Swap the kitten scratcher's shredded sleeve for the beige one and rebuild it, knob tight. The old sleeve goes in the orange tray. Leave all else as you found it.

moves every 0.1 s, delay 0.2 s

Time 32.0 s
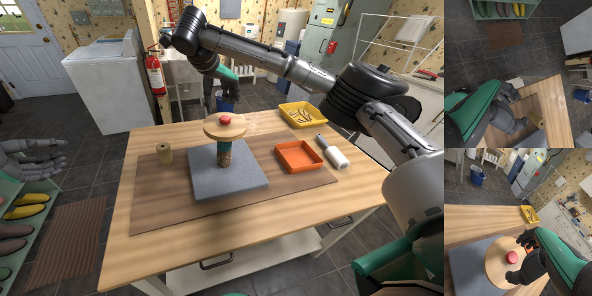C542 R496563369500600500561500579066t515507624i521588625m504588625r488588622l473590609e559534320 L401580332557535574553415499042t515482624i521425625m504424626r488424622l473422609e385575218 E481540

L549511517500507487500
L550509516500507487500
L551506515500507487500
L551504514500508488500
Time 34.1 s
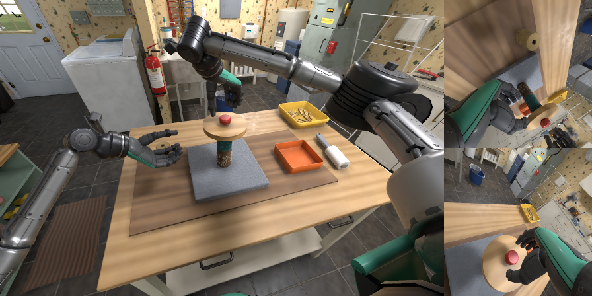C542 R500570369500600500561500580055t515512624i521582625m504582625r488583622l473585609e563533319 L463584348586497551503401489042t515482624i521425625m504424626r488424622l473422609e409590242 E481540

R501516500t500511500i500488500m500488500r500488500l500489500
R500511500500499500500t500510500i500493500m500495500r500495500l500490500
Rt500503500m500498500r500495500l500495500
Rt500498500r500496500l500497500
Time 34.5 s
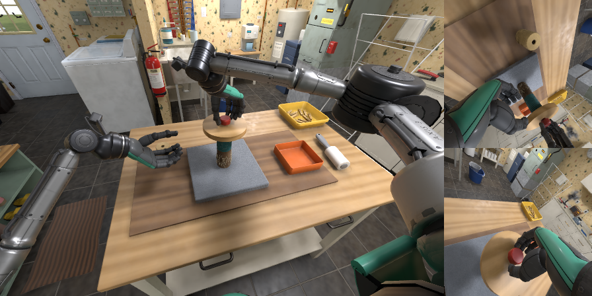C542 R501577370500600500560500580034t515522624i521572626m504572626r488571622l473573609e566535319 L463584348586497551503401489042t515482624i521425625m504424626r488424622l473422609e409591242 E481540

Rt500504499i500495499m500497499r500494500l500497500
Rt501512497i500492498m500495498
Rt501516496i500490498m500495499
Rm500495499
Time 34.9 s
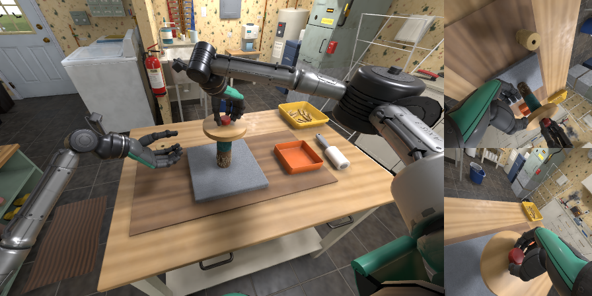C542 R501577369500600500560500580031t515524624i521570625m504571625r488565622l473568609e566535319 L463584348586497551503401489042t515482624i521425625m504424626r488424622l473422609e409591242 E481540

Rt501512497r500499500l500498500
Rt501509498i499492498
hold
R500500499500494500500
R500500499500482500500
R500500498500469500500
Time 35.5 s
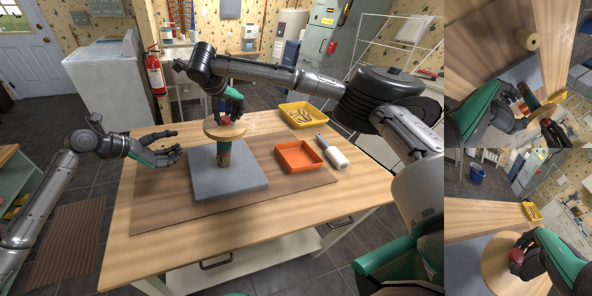C542 R501577369500600500557500582031t516524624i521570625m504571625r488564622l473566609e566535318 L463584348586497551503401489042t515482624i521425625m504424626r488424622l473422609e409591242 E481540

R500500498499458500500t500510498
R500500498499452501500t499511498e540501485
R501500497499450501500t499512498i500491499
R501500497499449501500t500514497i500490498m501495499
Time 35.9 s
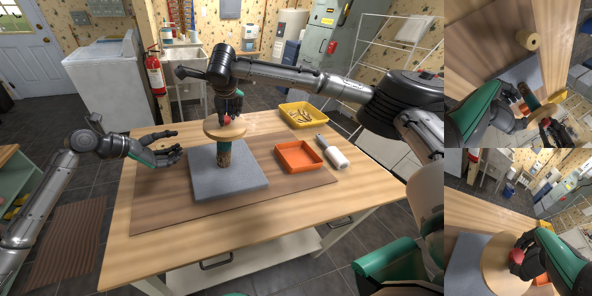C542 R501576369500600500494500600031t516524624i521571625m503570625r488564622l473566609e580535314 L463584348586497551503401489042t515482624i521425625m504424626r488424622l473422609e409590242 E481540

R501500498499449501500t500514497i499489498
R502501498499450501500m501493498e516504490
R502501499499450501500
R502501499499450501500
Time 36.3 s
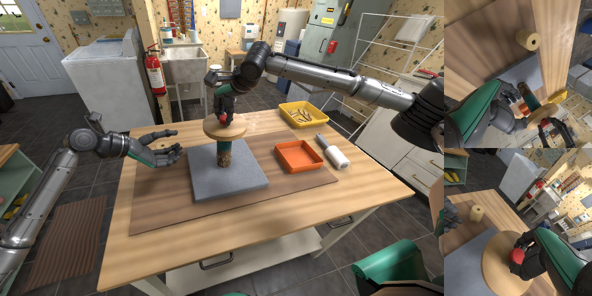C542 R502577368501600500427501568031t515525624i521571626m504571625r488564622l473566609e591538309 L463584348586497551503401489042t515482624i521425625m504424626r488424622l473422609e409591242 E481540

R502500499499450501500
R502500500499450501500
R502500500499450501500t500513497i500490498m501494499
R501500500499454501500t500506498i500495499m500497499e462501517
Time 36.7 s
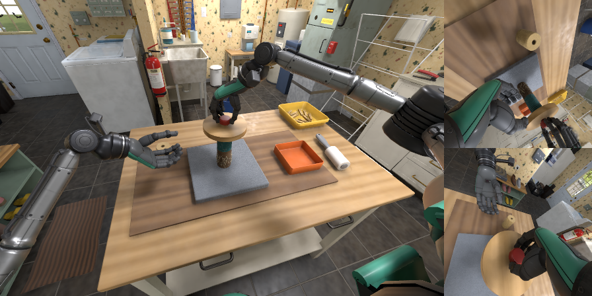C542 R502577369500600500400500500031t515525624i521570626m504571625r488564622l473566609e585541312 L463584348586497551503401489042t515482624i521425625m504424626r488424622l473422609e409591242 E481540

R501500501500462500500t500501500i499500500m500499500
R500500500500483500500t500499500i499501500m500501500r500501500l500501500
R500500499500511500500t500499500i500502500m500502500r500502500l500502500 L500499499
R500500499500534499500t500499500i500502500m500503500r500503500l500503500e532499488
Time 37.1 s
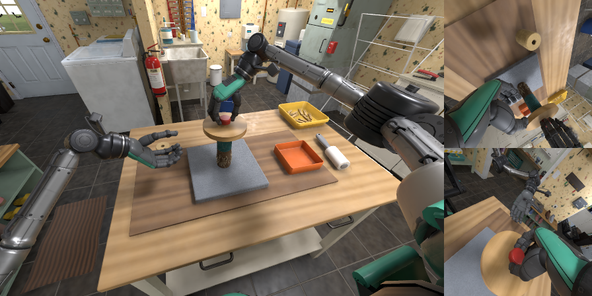C542 R502577369500600500408500460033t516523624i521571626m504571625r488565622l473566609e573541317 L463584348586497551503401489042t515482624i521425625m504424626r488424622l473422609e409591242 E481540

R500500499501548499500t500498500i500503500m500503500r500504500l500504500
R499499499501553500500t500494500i500505500m500506500r500511500l500511500
R498499499501552501500r500510500l500511500
R498499499501549500500m500502500e517489490
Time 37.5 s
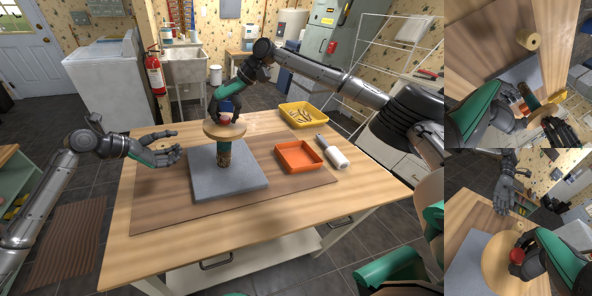C542 R502577369501600500405501531043t515519624i521576626m504577625r488573622l472575610e587540311 L463584348586497551503401489042t515482624i521425625m504424626r488424622l473422609e408591242 E481540

R498499499501548500500
R498499500501549500500
R498500501501551500500
R498499502501554500500e475491514
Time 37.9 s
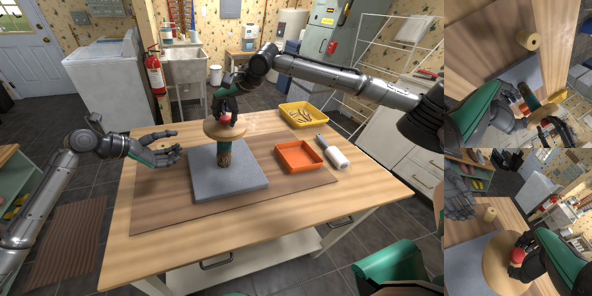C542 R502577368500600499442501581046t515516624i521577626m504578625r488577622l473580609e591537309 L463584348586497551503401489042t515482624i521425625m504424626r488424622l473422609e409591242 E481540

R498499502501556499500
R498498502501556498500
R498499502501556498500
R499499502501556499500t500503500i500497500m500497500r500498500l500499500e449492514
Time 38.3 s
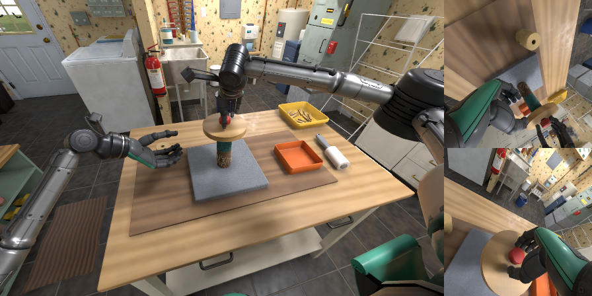C542 R501577369499600500530501595046t515516624i521577626m504577625r488577622l473580609e577534316 L463584348586497551503401489042t515482624i521425625m504424626r488424622l473422609e409591242 E481540

R500500500500555499500t500506500i500494500m500495500r500495500l500493500e450481509
R501499500500554498500i500494500m500495500r500495500l500490500e448475505
R501498501500549498500t500504500i500494500m500495500r500495500l500496500e453477500 Le500500500
R500497501500538499500t500504500i500495500m500495500r500495500l500496500e463482497
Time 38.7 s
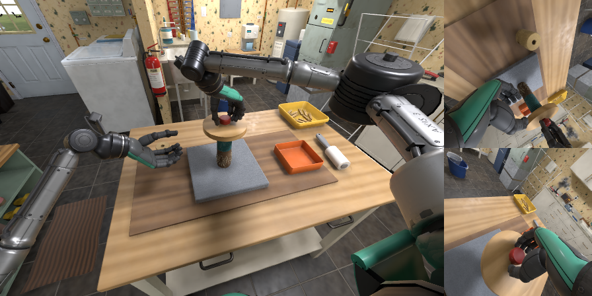C542 R501577370500600500590500544035t515522624i521572626m504573625r488573622l472572609e556528319 L463584348586497551503401489042t515482624i521425625m504424626r488424622l473422609e409590242 E481540

R500498500500510500500i500499500m500495500r500496500
R500498499500480500500t499500500i500497499m500499499r500496500l500497500
R500499497499459500500t500505499i500494499m501497499r500495500l500495500e534490497
R499499497499448500500t500512497i500491498m501496498
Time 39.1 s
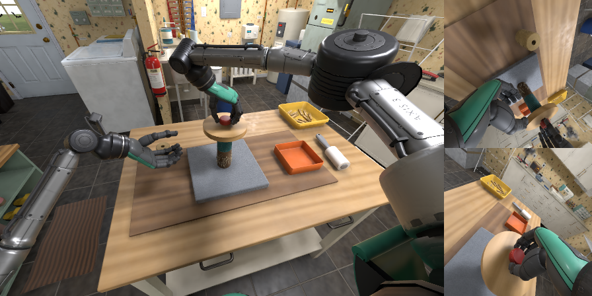C542 R501577370500600500590500543033t516523625i521570626m503571626r488567622l472569609e551523319 L463584348586497551503401489042t515482624i521425625m504424626r488424622l473422609e409591242 E481540

R499500497499445500500t500517495i500489497m501495498
R500500497499444500500t500516496i499489497e552498488
R501499497500444501500t500516496i499488497m500494498r500499500l500499500
R501499497500444501500m500494499
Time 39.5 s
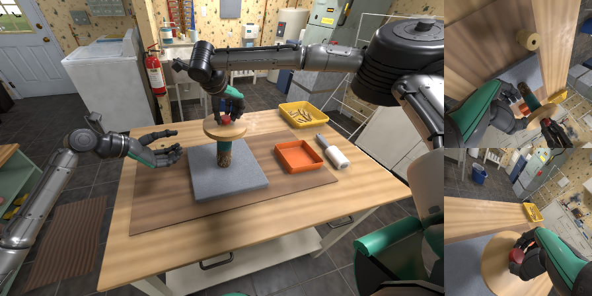C542 R501576369501600500540500592030t516525624i522570625m504571625r488564622l472566609e570520315 L463584348586497551503401489042t515482624i521425625m504424626r488424622l473422609e409590242 E481540

R501500497499445501500e542509483
R502500497499446501500
R502500498499450501500
R502500499500453501500t499514496
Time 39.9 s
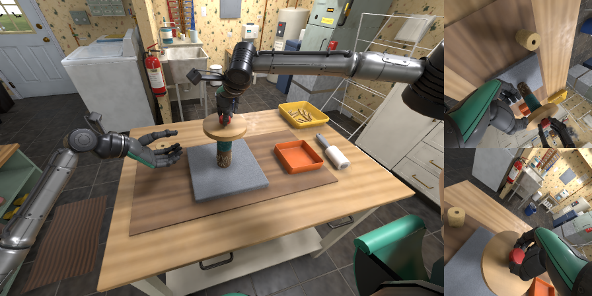C542 R501577368501600500452500587030t516526624i521570626m504571626r488563622l472565609e588524309 L463584348586497551503401489042t515482624i521425625m504424626r488424622l473422609e409591242 E481540

R502500499500455501500
R503500500499455501500t500513497i499489498
R502500500499455501500e490519508
R502500501499452501500t500512497i499490498e479523514
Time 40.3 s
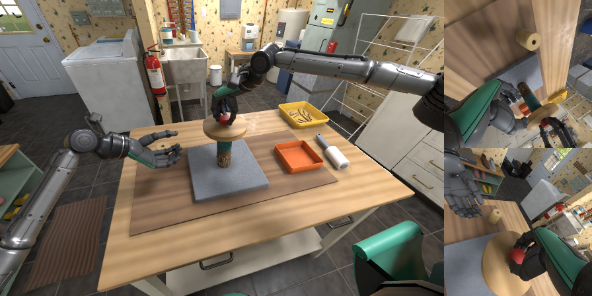C542 R502576368501600500411500546030t515525624i521570626m504571626r488563622l472565609e591529308 L463584348586497551503401489042t515482624i521425625m504424626r488424622l473422609e409591242 E481540

R503500501499447500500t500511498i500492498m500495499
R502499501499451500500t500505499i500497499m500498499
R501499501499459501500t499500500i500501500m500501500
R501499501499474500500t500499500r500501500l500501500
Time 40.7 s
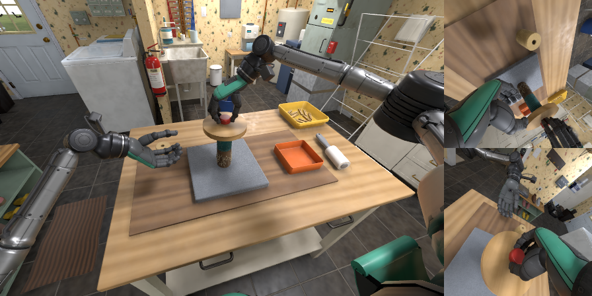C542 R502576369500600501405500468031t516524624i521570626m503571626r488563622l472565609e578536315 L463584348586497551503401489042t515482624i521425625m504424626r488424622l473422609e409590242 E481540

Rt499499500i500501500m500502500r500503500l500503500
R500499500500498500500t499498500i500502500m500503500r500504500l500504500
Rt499496500i500505500m500505500r500506500l500506500
Rt499493500i500507500m500505500r500511500l500512500
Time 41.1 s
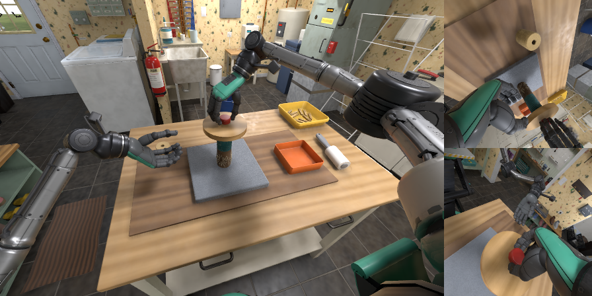C542 R502576369500600500412500453035t516522624i521572626m503573626r488566622l472568609e571537317 L463584348586497551503401489042t515482624i521425625m504424626r488424622l473422609e409590242 E481540

Rt499495500i500504500r500510500l500511500
hold
Rm501500500
R501500499500501500500
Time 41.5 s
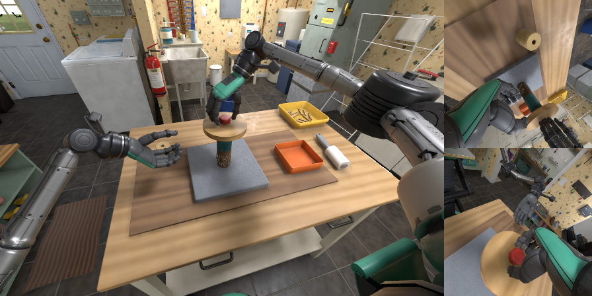C542 R502576369500600500412500453046t515517624i521578626m503578626r488577622l472580610e571537317 L463584348586497551503401489042t515482624i521425625m504424626r488424622l473422609e409590242 E481540

R500500500500512500500
R499500500500528499500i500499499e527497491
R499500499500542499500
R499500498501550500500
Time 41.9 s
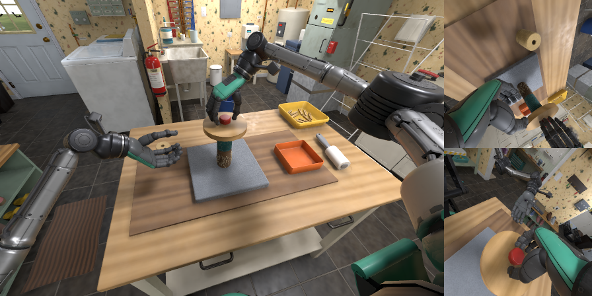C542 R502576369500600500404500472046t515516624i521577626m504578626r488578622l472580610e577536315 L463584348586497551503401489042t515482624i521425625m504424626r488424622l473422609e409590242 E481540

R499499498501551501500e532490483
R498499499501549501500
R498499499501547500500
R498501499501546500500
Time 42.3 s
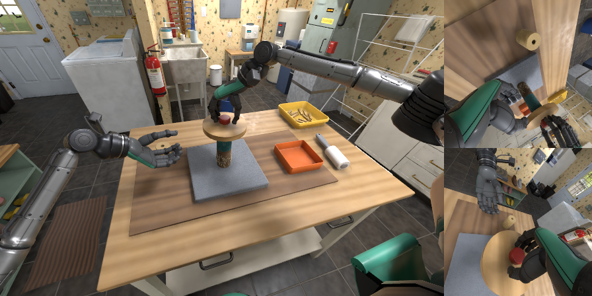C542 R502577369500600500410500544046t515516624i521577625m504578626r488578622l472580610e590533309 L463584348586497551503401489042t515482624i521425625m504424626r488424622l473422609e409591242 E481540

R498499501501547500500e495490503
R499499501501550499500
R499499501501554499500e472488514
R498499502501556499500
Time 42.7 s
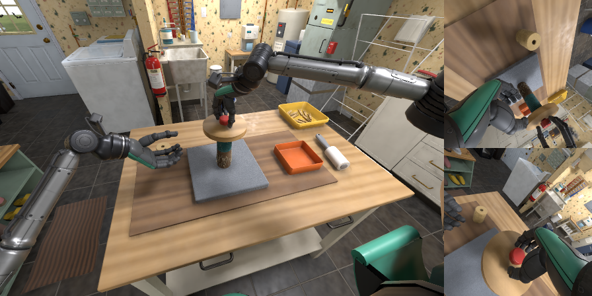C542 R501577369500600499461501592046t515516624i521577625m504578626r488578622l472580610e589529310 L463584348586497551503401489042t515482624i521425625m504424626r488424622l473422609e409591242 E481540

R499499502501556499500e455491518
R499499502501556499500
R500499502500556498500t500503500i500498500m500496499r500497500l500498500e447497514
R500500500499555498500t500505500i500492500m500494499r500495500l500493500e447494509
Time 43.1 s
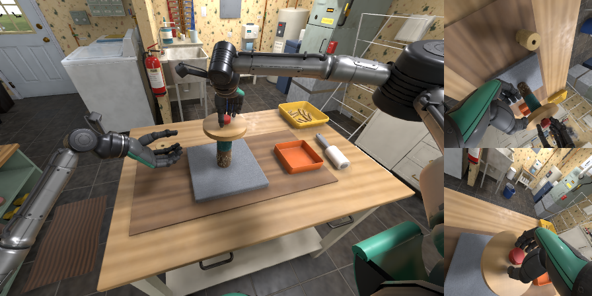C542 R501576369498600500542500591046t515516624i521577625m504578626r488578622l472580609e572525316 L463584348586497551503401489042t515482624i521425625m504424626r488424622l473422609e409590242 E481540

R500500500500554498500t500505500i500494500r500495500l500490500e448487503
R501499500500548498500t500505500i500496500m500496500r500494500l500496500e452484499
R500497500500536499500t500504500i499501500m500496500r500495500l500496500e465489497
R500498500500507499500t500504500m500501500
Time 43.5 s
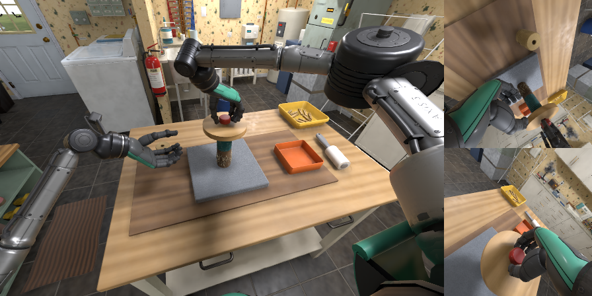C542 R501576370500600500594500535035t515521624i522571625m504572625r488572622l472572610e550521318 L463584348586497551503401489042t515482624i521425625m504424626r488424622l473422609e409590242 E481540

R500499499500477500500t500501500i500499500m500499500r500497500l500497500
R500499498500457500500t500506498i500495499m500497499e536487496
R500499497499448500500t501512497i500492499m500495499
R500500497499445500500t500516496i500492499
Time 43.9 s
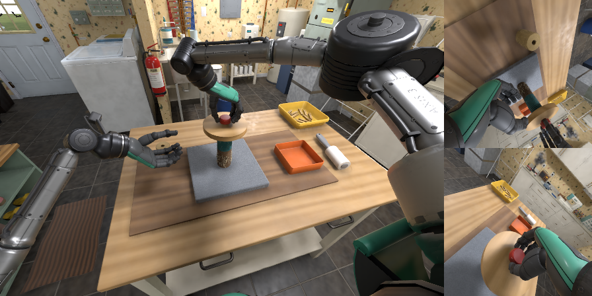C542 R501576370500600500584500554033t516524624i521571625m504572625r488567622l472569610e555517317 L463584348586497551503401489042t515482624i521425625m504424626r488424622l473422609e409590242 E481540

R501500498499445500500e551500489
R501500498499444501500t499515496i499491498m500494498r500498500l500498500
R502500498499444501500t498515496m500493498e548507484
R502500498500445501500
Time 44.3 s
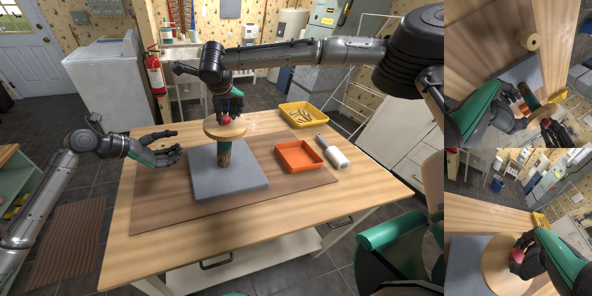C542 R501576369500600499507501600030t517526624i521570625m504572625r488566622l472568610e575517313 L463584348586497551503401489042t515482624i521425625m504424626r488424622l473422609e409591242 E481540

R502500498500447501500i500491498
R502500499499450501500
R502500500499453501500
R502501501500455501500
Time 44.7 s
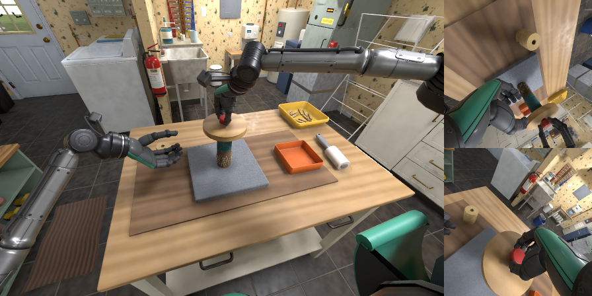C542 R501576368501600500436501577029t516526624i521569625m504572625r488565622l472567610e589522308 L463584348586497551503401489042t515482624i521425625m504424626r488424622l473422609e409591242 E481540

R502500501500456501500
R502500502499455501500e489523510 Le500500501
R502500502499451501500
R501500503499447501500t499513497i499493499m501495499
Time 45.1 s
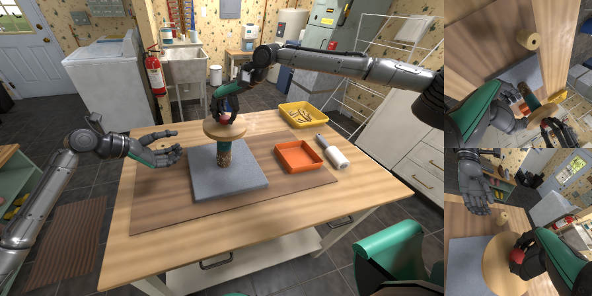C542 R502576369501600500404501529029t516525624i522569625m504571625r488565622l472567610e589530310 L463584348586497551503401489042t515482624i521425625m504424626r488424622l473422609e409591243 E481540

R500500503499451501500t499505499i500497500m500498500
R500500502499462501500t499500500i500501500m500501500
R499500501499490500500t499499500m500502500r500502500l500502500
R499500501500520499500t498499500i500502500m500502500r500503500l500503500
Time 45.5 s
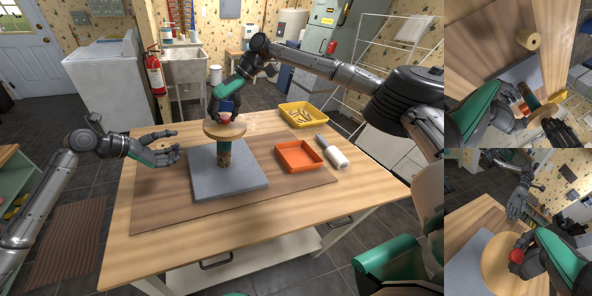C542 R502576369499600500408500461031t518524624i522570626m504572625r488565622l472567610e574535317 L463584348586497551503401489042t515482624i521425625m504424626r488424622l473422609e409590242 E481540

R500500500500540499500t498499500i500502500m500503500r500503500l500504500e535493485
R500500498500550500500t498495500i500505500m500505500r500506500l500506500
R499499498501552500500t499493500i500505500r500511500l500510500
R498501498501549500500t499495500i499504500m500502500r500509500
